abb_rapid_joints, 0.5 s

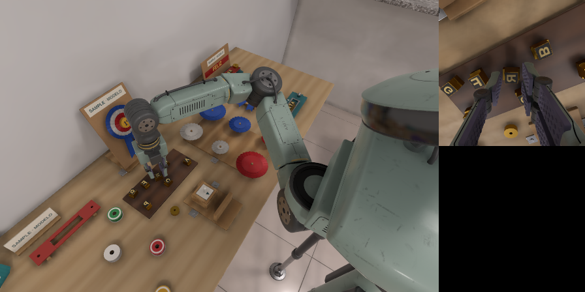R joints 48 108 -81 111 110 -92 -88, 666 76 911, 0 0 -100, -47 -88 0, 27. Torso joints 600. Base. Camera 293 351 1586, 30 -55 -78, -85 -52 4
MoveAbsJ [48.5,107.6,-80.9,110.6,109.8,-92.0,-88.3], vmax, fine, tool0;
g_MoveTo 26.8;
Set_torso [599.6];
Set_base [0.0,0.0,0.0];

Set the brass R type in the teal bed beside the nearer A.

MoveAbsJ [48.5,106.4,-82.0,111.4,108.3,-91.1,-87.8], vmax, fine, tool0;
